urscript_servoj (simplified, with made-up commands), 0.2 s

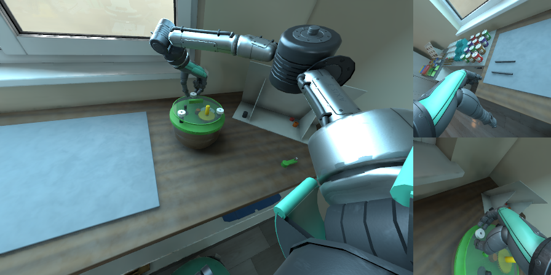R joints 118 38 -110 74 71 -103 117, 623 -336 158, 1 -4 -100, 6 -100 4, 31, tips 15 24 124, 24 70 125, 7 70 125, -10 40 66, -22 40 58. L joints 13 54 38 135 49 -115 38, 389 428 212, 0 0 -100, -86 -51 0, 96, tips 15 12 123, 21 -106 124, 4 -106 125, -13 -107 122, -28 -104 102. Torso joints 181. Base. Head -35 35. Camera 161 -50 448, 54 -47 -70, -56 -82 12
right: servoj([2.0657, 0.6579, -1.9268, 1.2835, 1.2320, -1.7999, 2.0431])
right: rq_move(173)
right: set_thumb([0.015, 0.024, 0.124])
right: set_index([0.024, 0.070, 0.125])
right: set_middle([0.007, 0.070, 0.125])
right: set_ring([-0.010, 0.040, 0.066])
right: set_little([-0.022, 0.040, 0.058])
left: servoj([0.2200, 0.9389, 0.6582, 2.3530, 0.8606, -2.0133, 0.6545])
left: rq_move(0)
left: set_thumb([0.015, 0.012, 0.123])
left: set_index([0.021, -0.106, 0.124])
left: set_middle([0.004, -0.106, 0.125])
left: set_ring([-0.013, -0.107, 0.122])
left: set_little([-0.028, -0.104, 0.102])
set_torso([0.181])
set_base([0.000, 0.000, 0.0000])
set_head([-0.6046, 0.6096])

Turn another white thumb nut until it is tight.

right: servoj([2.0798, 0.7065, -1.9284, 1.3634, 1.1989, -1.7500, 1.9768])
right: set_thumb([0.014, 0.023, 0.124])
right: set_index([0.024, 0.069, 0.125])
right: set_middle([0.007, 0.069, 0.125])
right: set_little([-0.021, 0.040, 0.059])
left: servoj([0.2204, 0.9388, 0.6591, 2.3547, 0.8613, -2.0147, 0.6551])
